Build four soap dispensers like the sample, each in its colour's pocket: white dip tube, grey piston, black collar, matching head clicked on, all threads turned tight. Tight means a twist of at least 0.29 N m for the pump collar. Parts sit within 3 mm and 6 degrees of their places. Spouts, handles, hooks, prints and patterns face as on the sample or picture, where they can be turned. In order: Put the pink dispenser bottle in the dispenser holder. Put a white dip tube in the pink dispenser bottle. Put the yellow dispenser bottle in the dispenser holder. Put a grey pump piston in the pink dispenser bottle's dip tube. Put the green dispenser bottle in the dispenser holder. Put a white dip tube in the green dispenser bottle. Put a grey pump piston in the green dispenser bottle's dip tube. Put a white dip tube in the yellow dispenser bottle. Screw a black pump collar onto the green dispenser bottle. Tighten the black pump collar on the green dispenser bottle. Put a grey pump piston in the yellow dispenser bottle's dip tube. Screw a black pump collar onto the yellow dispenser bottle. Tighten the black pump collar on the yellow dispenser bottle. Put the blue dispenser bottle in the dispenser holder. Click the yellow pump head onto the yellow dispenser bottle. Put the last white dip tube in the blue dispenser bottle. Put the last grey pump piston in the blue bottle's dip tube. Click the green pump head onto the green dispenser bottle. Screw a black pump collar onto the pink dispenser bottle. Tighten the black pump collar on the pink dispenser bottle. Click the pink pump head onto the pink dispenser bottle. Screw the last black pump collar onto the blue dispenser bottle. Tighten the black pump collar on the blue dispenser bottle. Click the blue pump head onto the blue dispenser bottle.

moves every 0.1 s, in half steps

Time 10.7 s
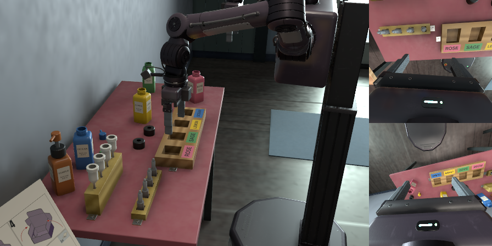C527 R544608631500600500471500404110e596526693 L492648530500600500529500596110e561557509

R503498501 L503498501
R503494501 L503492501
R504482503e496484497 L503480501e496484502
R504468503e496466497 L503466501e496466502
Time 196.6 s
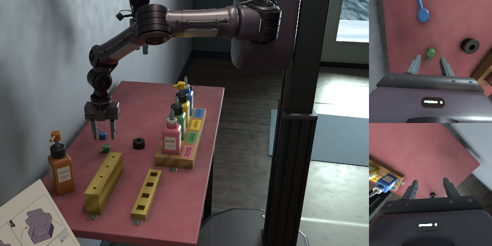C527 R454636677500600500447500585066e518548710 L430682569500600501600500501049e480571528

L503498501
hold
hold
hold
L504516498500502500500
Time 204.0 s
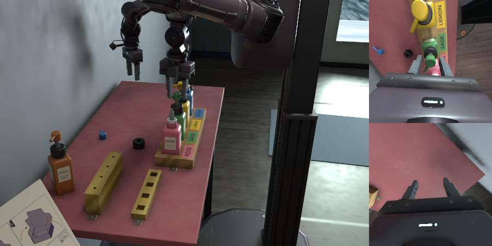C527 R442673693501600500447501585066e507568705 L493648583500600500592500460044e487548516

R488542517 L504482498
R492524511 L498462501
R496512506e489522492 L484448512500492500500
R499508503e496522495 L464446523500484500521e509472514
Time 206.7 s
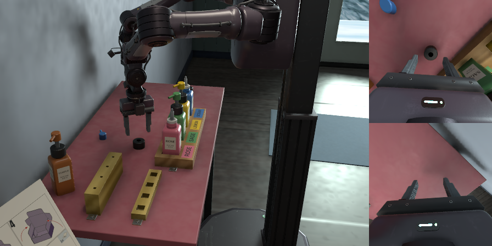C527 R439681696500600500447500585066e505574703 L458681578500600500593500537065e482571520

R503496496
hold
hold
L504518498
L505536497
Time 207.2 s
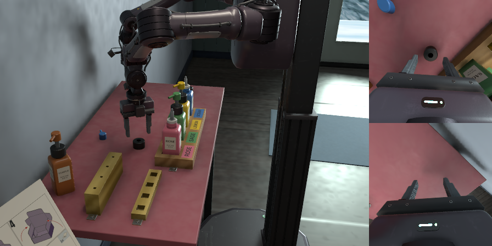C527 R439680696500600500447500585066e505574703 L459683578500600500593500536065e481571520

L504542498
L501540497
L503536496e498520514
L503530496e498516514
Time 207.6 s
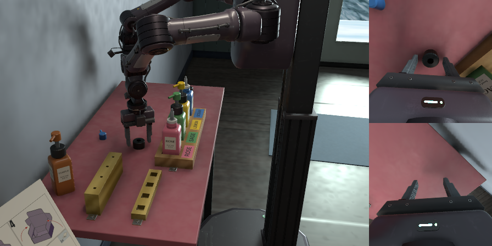C527 R439680696500600500447500585066e505574703 L459692578500600500593500536065e481577523

L502518499
hold
hold
L503498496500500500467
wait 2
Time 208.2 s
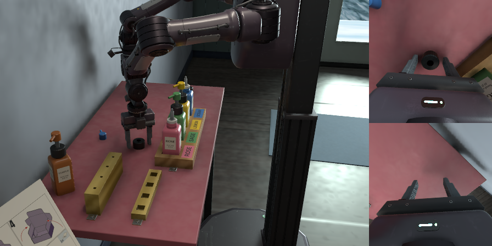C527 R439680696500600500447500585066e505574703 L459694578500600500593500536065e481578523

hold
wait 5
L502498499
hold
hold
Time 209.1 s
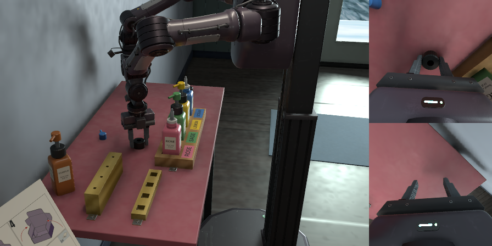C527 R439680696500600500447500585066e505574703 L459694578500600500593500536043e481578523

hold
L501478497
L503456496501496502500
L506428495500486500500
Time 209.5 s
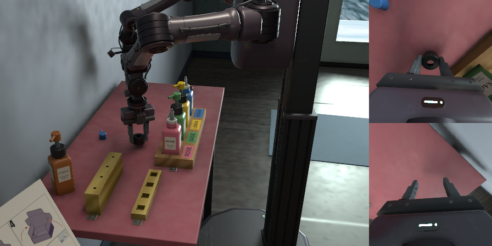C527 R439680696500600500447500585066e505574703 L459687578500600500592500539043e481575521

Re495504494 L515408489500474500500e507454472
L525396482500462500500e515448460
L534392473500454500500e522450452
L544394466499448498500
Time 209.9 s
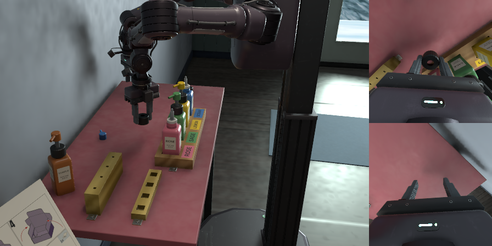C527 R439681696500600500447500585066e505574703 L463667575499600500579501561043e485564512

L549400459499446498500e534450445
L554404455499446498500e541440446
L558410453500450500500e550432450
L557426456500460500500e551448452
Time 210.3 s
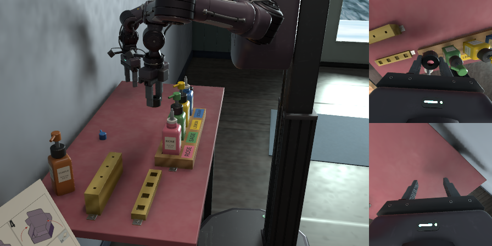C527 R439680696500600500447500585066e505574703 L475646565499600500549501587043e495551499

L552446460499470498500e545466459
L539478471501480497500e531480477
L523504483501488497500e514490491
L510512493499494498500
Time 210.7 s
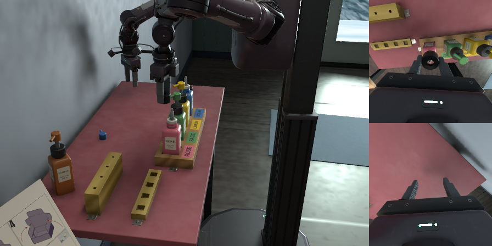C527 R440680696500600500447500585066e505574703 L483640559500600500534500594043e502546492

L505512497
hold
hold
hold
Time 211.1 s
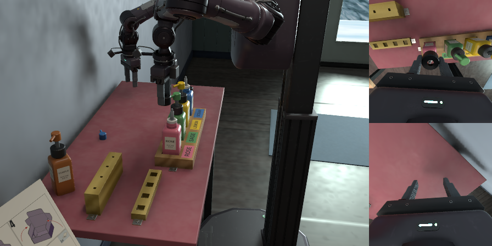C527 R439680696500600500447500585066e505574703 L483642559500600500533500594043e502547492

hold
hold
hold
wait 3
L515504493
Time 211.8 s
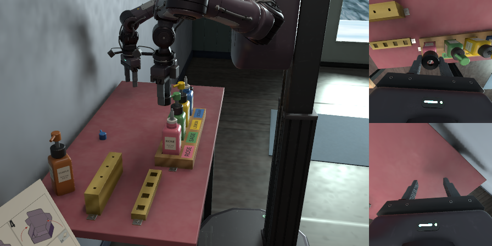C527 R439680696500600500447500585066e505574703 L483642559500600500534500594043e502547492

L526508490503498501500
L530508488
L528506489
L518508492
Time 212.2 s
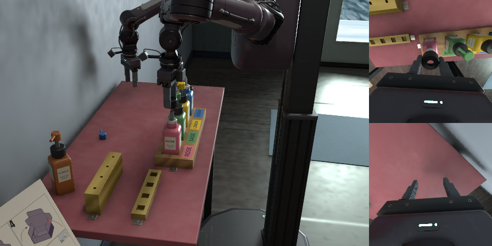C527 R440680696500600500447500585066e505574703 L489643557500600501533499594043e504548489

L507510497
L502518499
L500526500
L502532499
